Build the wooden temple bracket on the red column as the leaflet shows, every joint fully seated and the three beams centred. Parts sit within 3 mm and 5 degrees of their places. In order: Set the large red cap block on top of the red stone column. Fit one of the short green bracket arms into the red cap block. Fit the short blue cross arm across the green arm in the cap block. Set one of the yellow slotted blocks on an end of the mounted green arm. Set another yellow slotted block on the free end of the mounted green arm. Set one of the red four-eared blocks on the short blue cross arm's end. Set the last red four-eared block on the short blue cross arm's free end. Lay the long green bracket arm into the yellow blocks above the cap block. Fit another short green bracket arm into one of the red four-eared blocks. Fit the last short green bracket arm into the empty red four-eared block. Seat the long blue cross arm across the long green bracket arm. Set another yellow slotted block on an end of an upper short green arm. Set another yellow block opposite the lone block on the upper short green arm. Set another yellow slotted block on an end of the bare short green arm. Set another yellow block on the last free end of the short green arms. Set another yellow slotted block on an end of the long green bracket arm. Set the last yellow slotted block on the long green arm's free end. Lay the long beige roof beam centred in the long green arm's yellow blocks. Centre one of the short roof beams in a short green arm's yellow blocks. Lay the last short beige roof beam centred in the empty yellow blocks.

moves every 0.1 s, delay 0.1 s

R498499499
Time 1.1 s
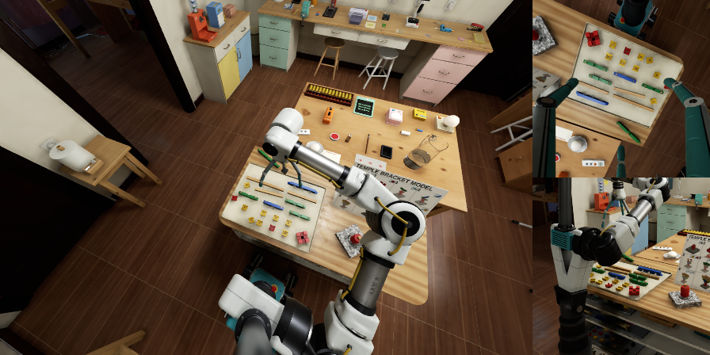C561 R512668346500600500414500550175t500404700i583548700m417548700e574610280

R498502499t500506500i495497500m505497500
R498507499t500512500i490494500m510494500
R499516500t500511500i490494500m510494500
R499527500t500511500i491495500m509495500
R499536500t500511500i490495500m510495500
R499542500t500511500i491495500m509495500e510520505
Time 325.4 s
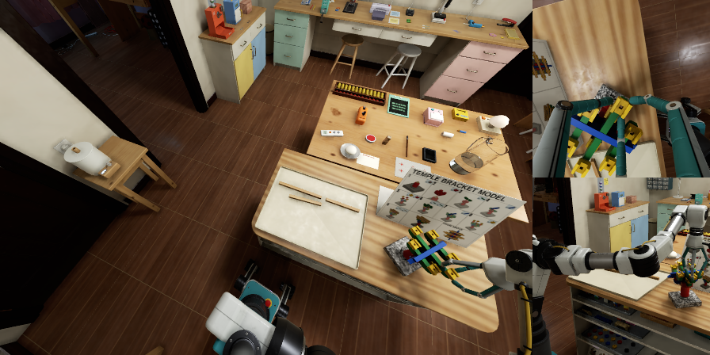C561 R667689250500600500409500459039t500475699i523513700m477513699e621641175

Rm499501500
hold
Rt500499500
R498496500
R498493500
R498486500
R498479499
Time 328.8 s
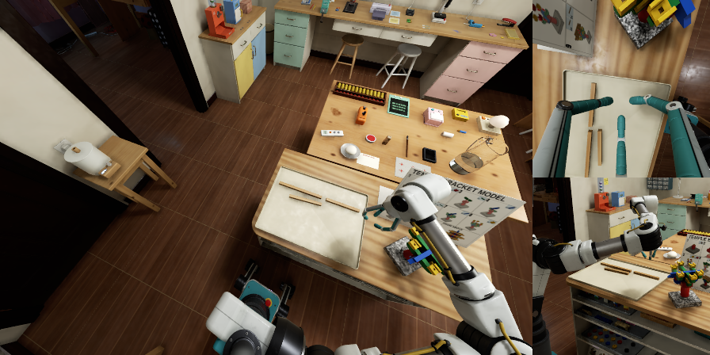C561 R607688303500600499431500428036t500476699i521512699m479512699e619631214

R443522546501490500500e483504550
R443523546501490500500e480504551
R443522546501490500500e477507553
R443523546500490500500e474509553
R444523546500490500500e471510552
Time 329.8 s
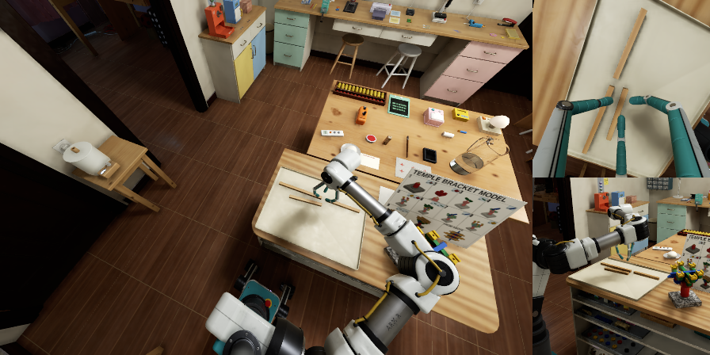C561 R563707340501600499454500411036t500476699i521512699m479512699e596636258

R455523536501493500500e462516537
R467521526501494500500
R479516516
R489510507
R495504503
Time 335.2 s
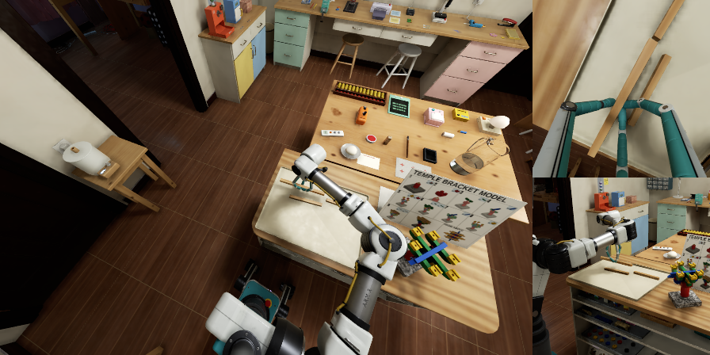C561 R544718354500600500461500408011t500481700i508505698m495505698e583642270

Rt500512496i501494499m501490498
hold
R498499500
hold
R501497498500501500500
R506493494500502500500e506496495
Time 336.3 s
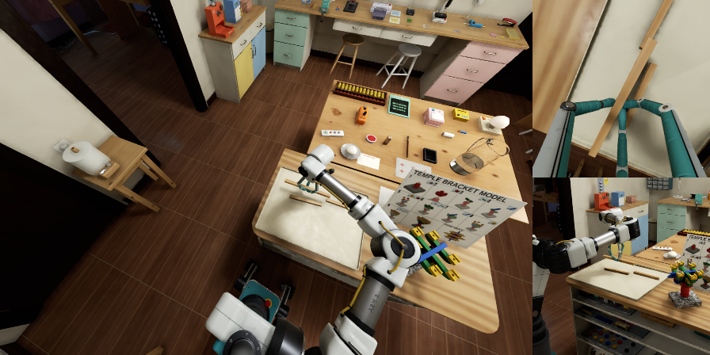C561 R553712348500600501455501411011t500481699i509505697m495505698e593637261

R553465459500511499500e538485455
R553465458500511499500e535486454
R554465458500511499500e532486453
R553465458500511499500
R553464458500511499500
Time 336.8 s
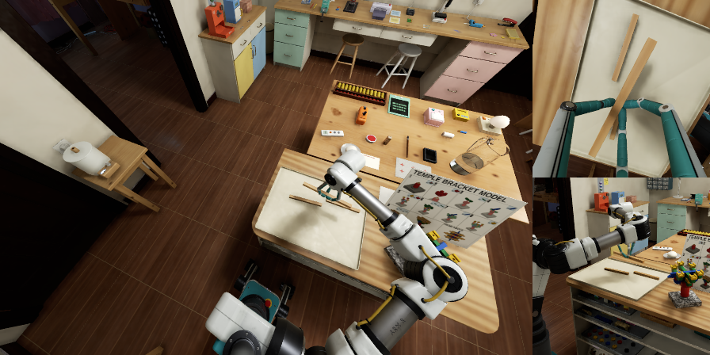C561 R573699332501600502443502418011t500481699i509505697m495505698e607631243

R553465459500512500500
R553464459500512499500e521491453
R553465458500512499500e519492452
R554466458500511499500e516492455
R554471457500511499500t500513496m500490498e515497456
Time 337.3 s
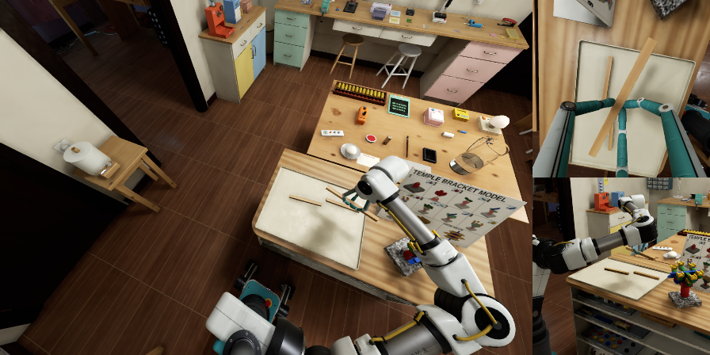C561 R594686317502600503431503428011t500481699i509505697m495505698e615628225

R556477457500512499500e514500455
R557484456500512499500e513504456
R558490455500512499500e512507456
R559495454500512499500e511511457
R560498455500513498500e510512457
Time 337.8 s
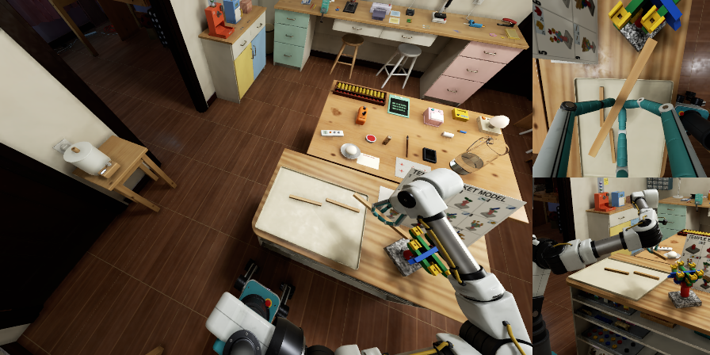C561 R614679302503600503421504438011t500481699i509505697m495505698e619628211

R559498454500513498500e508513459
R559498454500513498500e507512461
R559498454500513499500e505512464
R559499454500513499500e504511468
R556499456500512499500e502511471
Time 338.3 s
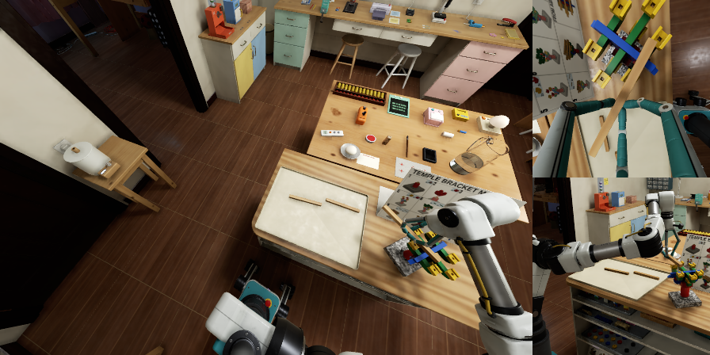C561 R639679283505600502411506454011t500481699i509505697m495505698e621633192

R551502460500511498500e502510475
R541504468500508498500
R527506478500506499500
R515505487
hold
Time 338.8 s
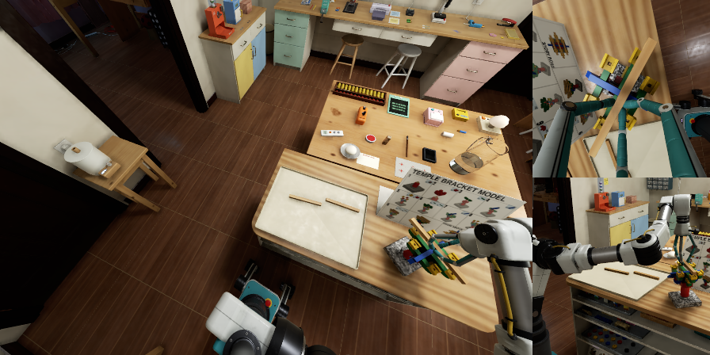C561 R656681271506600502407507465011t500481699i509505697m495505698e622635186

R501500498500501499500
hold
hold
hold
R498500499
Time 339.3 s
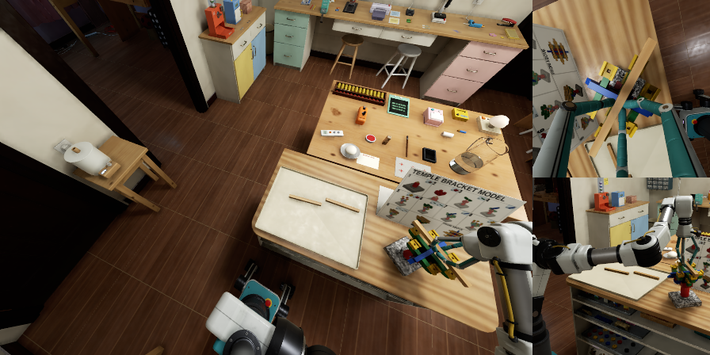C561 R658682269507600502406507467011t500481699i509505697m495505698e622636185

R498501500
R498502500
R498502500
R498502500
R499502499
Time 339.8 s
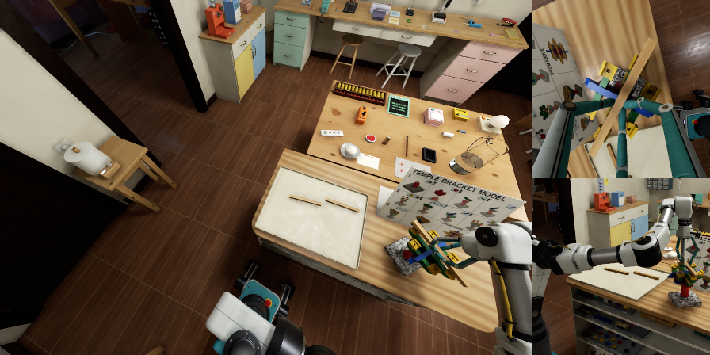C561 R657683269507600502406507467011t500481699i509505697m495505698e622636185

R499502499
R499503499
R498503500
R498502500
R498501500
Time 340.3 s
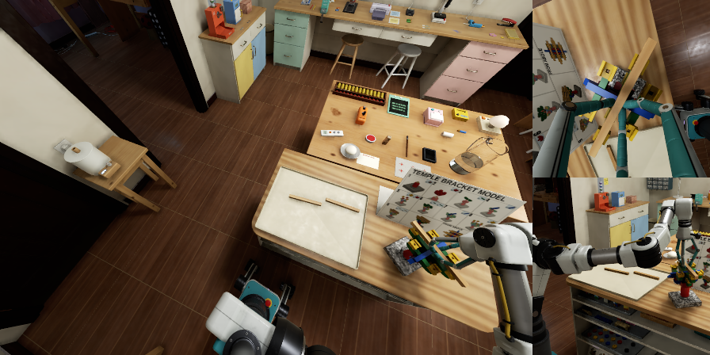C561 R658685269507600502406507467011t500481699i509505697m495505698e622637184

hold
hold
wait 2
R499500499
hold
R498501499
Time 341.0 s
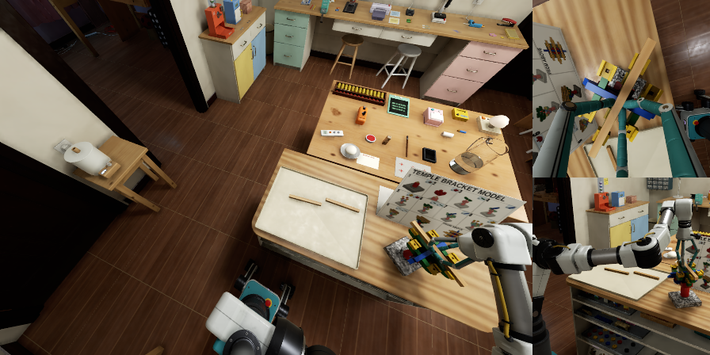C561 R658685269507600502406507467011t500481699i509505697m495505698e622637184

hold
Rt500510497i501496500m501494499
Rt500503499i500499500m500497500
Rt500499500i501500500m499500500
Rt500499500i501500500m499500500
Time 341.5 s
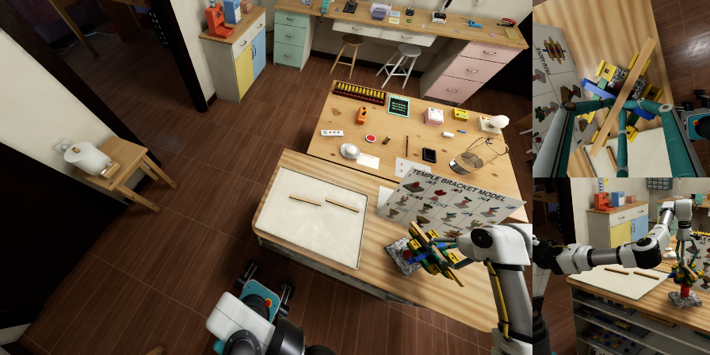C561 R657686269507600502406507467013t500480699i509505698m495506698e622638184

Rt500499500i502501500m498501500
Rt500498500i503501500m497501500
Rt500495500i506503500m493503500
Rt500496500i507504501m489504501
Rt500499500i506503501m490504501
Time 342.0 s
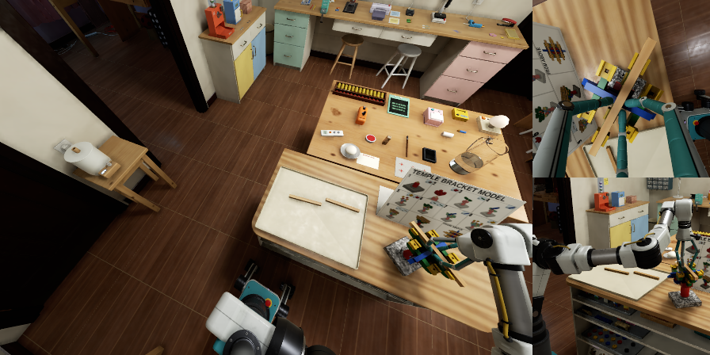C561 R657686269507600502406507467024t500475700i514508698m489509699e622638184

Rt500503500i504502501
hold
R499497500m499500500
R499494500
R499486500499500502500
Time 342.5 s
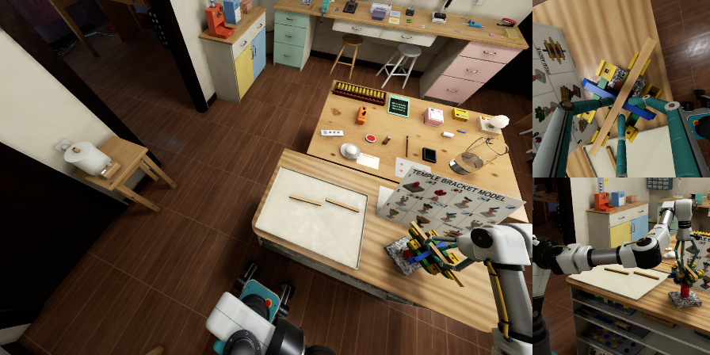C561 R658686269507600502406507467032t500477700i519511699m481512699e622638184

R499479500499500504500
R499476500498500505500
R499478500499500506500
R498485500
hold
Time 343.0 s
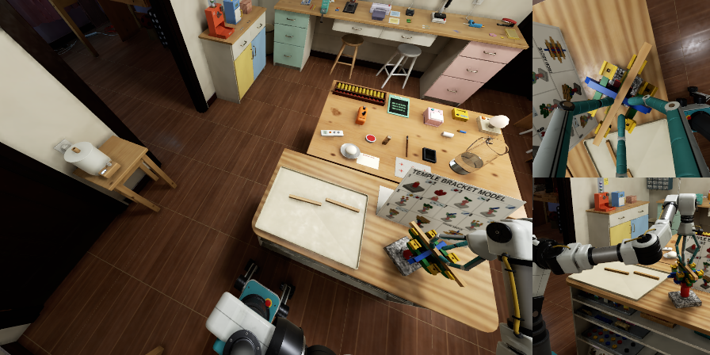C561 R657679269502600501406502466032t500477700i519511699m481511699e622635188

hold
hold
hold
R494498505499498500500t500498500i502502501m498501500
R488498511499496500500
R477499523500491500500e500495516
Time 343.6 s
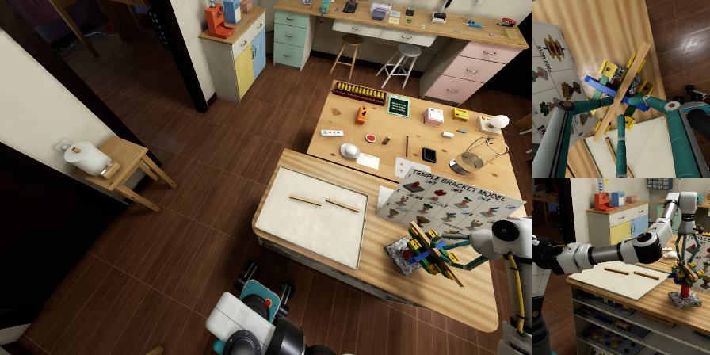C561 R656678271500600500406500465035t500476700i520512700m480512699e621634190

R466499534500487500500i501500500e499493521
R457500543500483500500e498491527
R451500549500481500500
R448500552500480500500
R447500553500480500500
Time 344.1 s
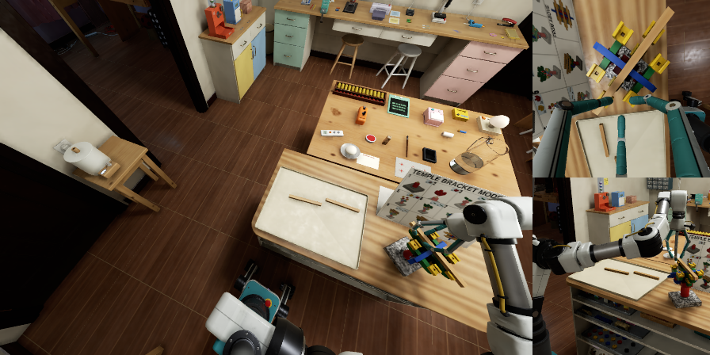C561 R644678284500600500414500449036t500475700i521512700m479513699e621631197

R447501553501480500500
R448505552501480500500e491494542
R451512549501481500500e491499541
R454522546500482500500e491504539
R457534542500484500500e492510538
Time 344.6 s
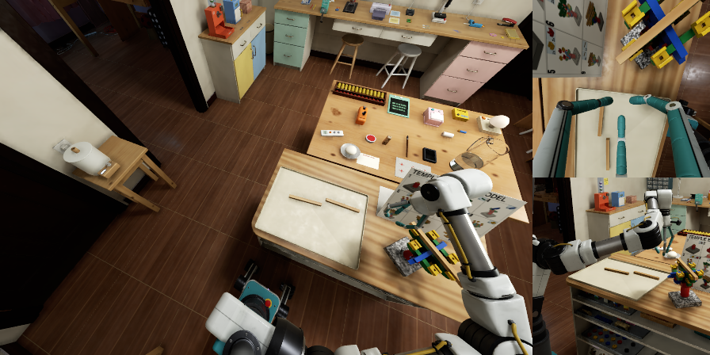C561 R625680304500600500430500428036t500475700i521512700m479513699e618629213

R460543540500485500500
R461548538500485500500
R462550537501485500500
R463552537501485500500
R464551537501486500500e489522534
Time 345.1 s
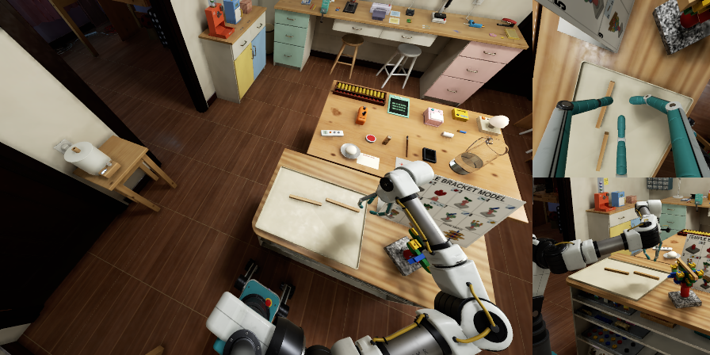C561 R611698320500600499447500415036t500475700i521512700m479513699e616634227

R466549533501487500500e488521534
R471545529501489500500e488519531
R478536520501492500500
R486525512
R493515505
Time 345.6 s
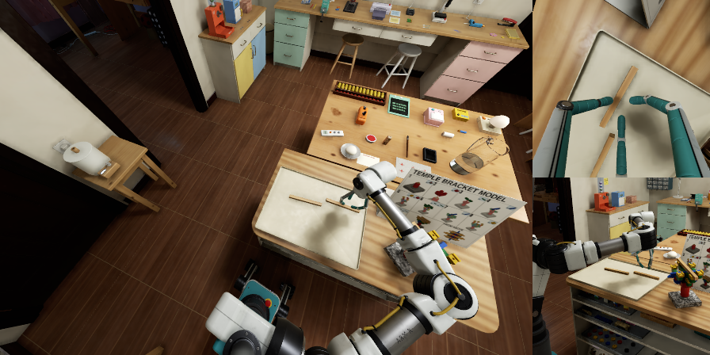C561 R600715331500600500460500408036t500475700i521512700m479513699e611641238

R496506502500499500500
hold
R498499500
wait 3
R499503499
R499507499
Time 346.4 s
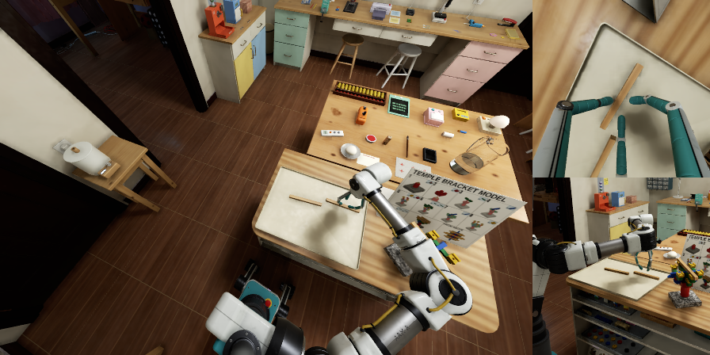C561 R599718332500600500461500408036t500475700i521512700m479513699e611643240

R499515499
R499522499
R499525499
R499524499
R499518500
